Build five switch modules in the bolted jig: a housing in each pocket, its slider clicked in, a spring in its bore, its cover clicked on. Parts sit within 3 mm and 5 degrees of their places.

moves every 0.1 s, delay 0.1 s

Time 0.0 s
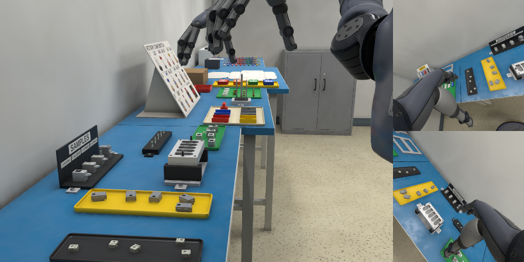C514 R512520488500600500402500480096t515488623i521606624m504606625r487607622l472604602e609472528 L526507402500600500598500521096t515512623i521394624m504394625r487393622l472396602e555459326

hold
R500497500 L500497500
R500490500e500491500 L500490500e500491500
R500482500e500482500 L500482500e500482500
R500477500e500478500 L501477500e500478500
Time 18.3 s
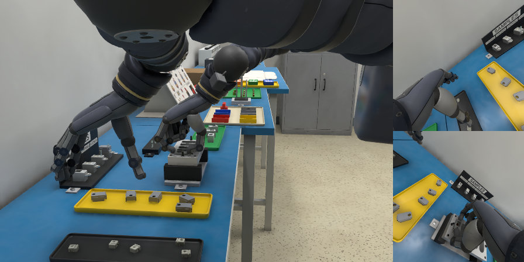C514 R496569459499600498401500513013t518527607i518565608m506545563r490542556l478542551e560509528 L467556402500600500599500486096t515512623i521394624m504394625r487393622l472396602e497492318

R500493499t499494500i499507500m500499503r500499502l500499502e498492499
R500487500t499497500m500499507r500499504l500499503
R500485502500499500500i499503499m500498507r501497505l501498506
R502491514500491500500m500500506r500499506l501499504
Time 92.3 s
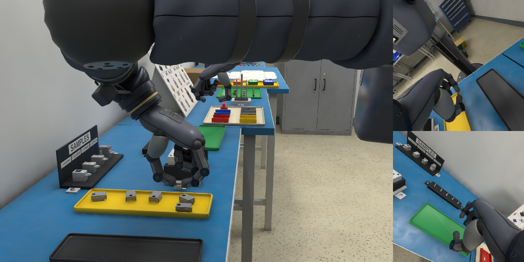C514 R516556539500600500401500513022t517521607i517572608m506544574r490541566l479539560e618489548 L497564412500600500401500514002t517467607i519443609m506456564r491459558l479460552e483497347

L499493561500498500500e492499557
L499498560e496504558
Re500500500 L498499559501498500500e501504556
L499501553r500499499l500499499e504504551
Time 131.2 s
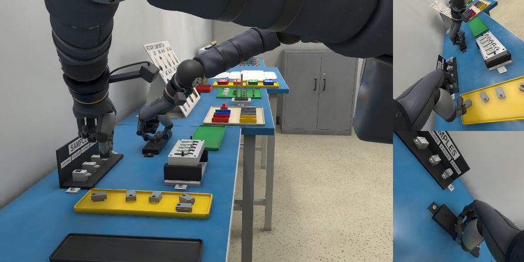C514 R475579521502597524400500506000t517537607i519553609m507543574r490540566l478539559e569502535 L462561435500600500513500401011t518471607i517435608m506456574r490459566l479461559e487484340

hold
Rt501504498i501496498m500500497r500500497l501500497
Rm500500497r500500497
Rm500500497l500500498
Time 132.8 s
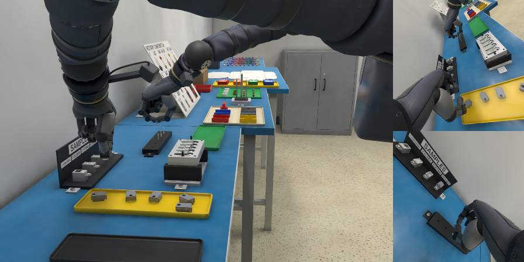C514 R479561513490596525401487508000t518537606i519553608m507545565r490541557l478541552e575495539 L462561435500600500513500401011t518471607i517435608m506456574r490459566l479461559e487484340

R522486452501502512500e503504502
R523493448501502512500
R524499446501501511500
R524502446502501511500
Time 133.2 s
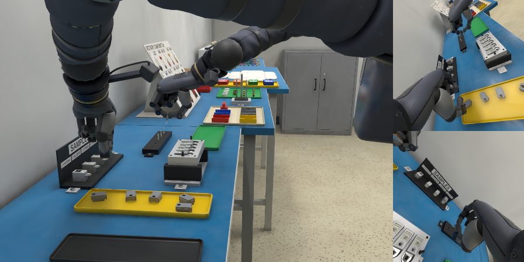C514 R488557491473592527405470509000t518537606i519553608m507545565r490541557l478541552e573500538 L462561435500600500513500401011t518471607i517435608m506456574r490459566l479461559e487484340

R523501449502501511500e475517484
R520501454501501511500e473517480
R517502461501501509500e474516479
R513507470501501507500
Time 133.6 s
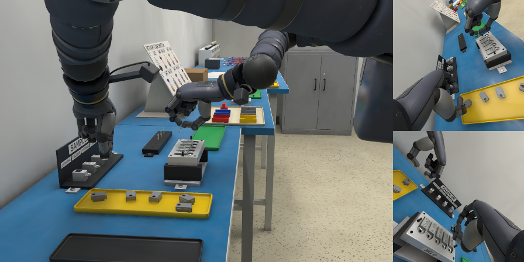C514 R497557471459586529412454510000t518537606i519553608m507545565r490541557l478541552e562507530 L462561435500600500513500401011t518471607i517435608m506456574r490459566l479461559e487484340

R509510479501501506500
R506512489
R502511496
R500507500
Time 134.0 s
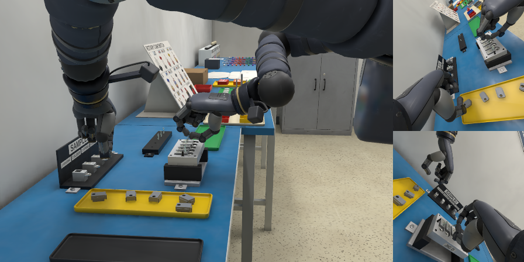C514 R499562465454584531414449511000t518537606i519553608m507545565r490541557l478541552e558514525 L462561435500600500513500401011t518471607i517435608m506456574r490459566l479461559e487484340

hold
hold
hold
R501503500501500500500
R501505500
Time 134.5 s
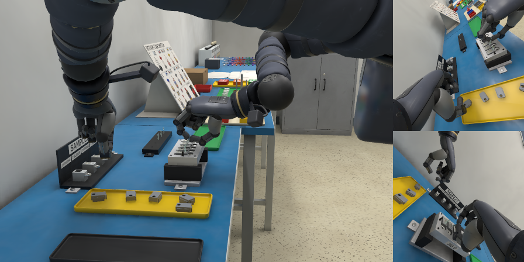C514 R499563465455584531414450510000t518537606i519553608m507545565r490541557l478541552e558514525 L462561435500600500513500401011t518471607i517435608m506456574r490459566l479461559e487484340

R501505500
R501503500500500499500
R500502500499500493500e499494500
R497500501498501485500
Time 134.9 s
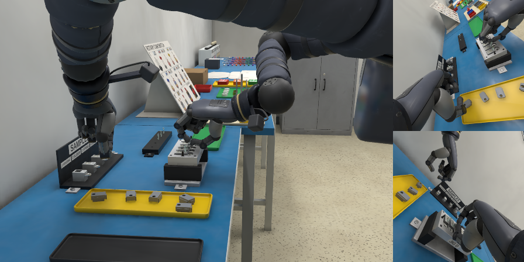C514 R500565465458585531412453510000t518537606i519553608m507545565r490541557l478541552e558514525 L462561435500600500513500401011t518471607i517435608m506456574r490459566l479461559e487484340

R495499501498500481500
R496499500497500481500
R496499500497500481500e496485499
R496500500497500482500
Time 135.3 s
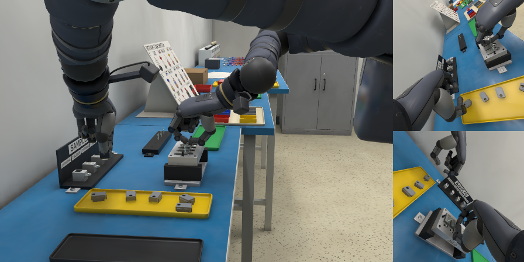C514 R499565466485595528403481512000t518537606i519553608m507545565r490541557l478541552e557508525 L462561435500600500513500401011t518471607i517435608m506456574r490459566l479461559e487484340

R498499500498500489500
hold
hold
hold
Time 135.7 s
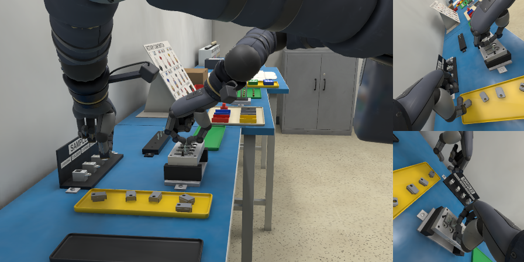C514 R499565466494596526401490512000t518537606i519553608m507545565r490541557l478541552e556507524 L462561435500600500513500401011t518471607i517435608m506456574r490459566l479461559e487484340

hold
R500505500
R500508499
R500506499
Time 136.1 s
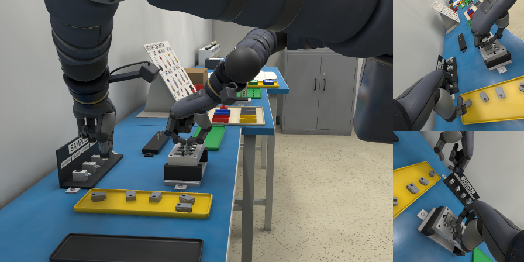C514 R499566465494596526401490512000t518537606i519553608m507545565r490541557l478541552e556508524 L462561435500600500513500401011t518471607i517435608m506456574r490459566l479461559e487484340

R500502500
hold
hold
Rt500501500i500498499
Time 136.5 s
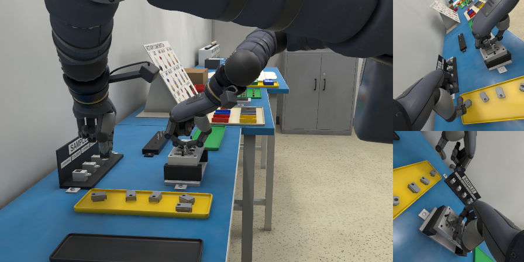C514 R499567465494596526401490512000t518537606i519553608m507545565r490541557l478541552e556508524 L462561435500600500513500401011t518471607i517435608m506456574r490459566l479461559e487484340

R500500500500499500500t499500500i500499500
Rt500498500i500502500
R500499500500500500500t500497500i500503500
R500496500t501496500i500504500
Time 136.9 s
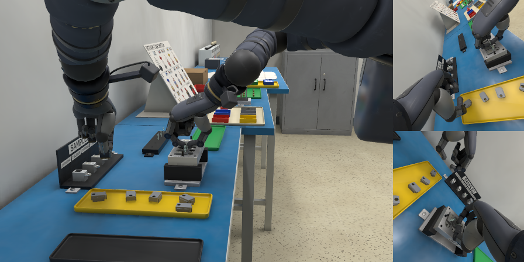C514 R499567465494596526401490512000t518535606i519554608m507545565r490541557l478541552e556508524 L462561435500600500513500401011t518471607i517435608m506456574r490459566l479461559e487484340

R500492500t500495500i499508500m500499502r500500502l500500502
R501488500t500498500m500499505r500498503l501498503
R500485502m500499507r500499506l500499503
R496490512m499500506l501498503
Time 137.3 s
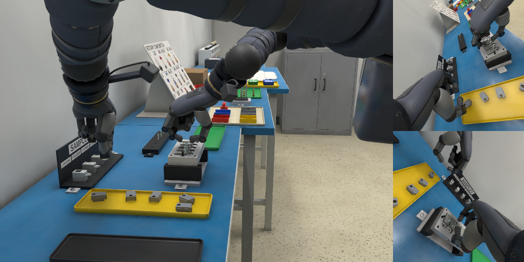C514 R499562466494596526401490512006t518532606i518562608m507543569r490540561l479540555e557506525 L462561435500600500513500401011t518471607i517435608m506456574r490459566l479461559e487484340

R491497525500500499500m499500504r500500504l501498503
R488500538500499498500m500500503l501499503e521492519
R485500546499499498500r500500502l500500502e526491522
R483500551499499498500m500500501e526492520
